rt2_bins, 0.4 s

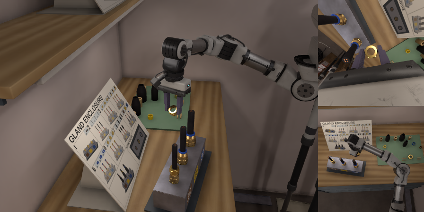R 728 284 211, 0 0 -100, 94 -33 0, 38. Base. Camera 563 1127 708, 22 -84 -49, -97 -24 -1

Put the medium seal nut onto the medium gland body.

0 109 170 150 158 118 79 252 128 128 128
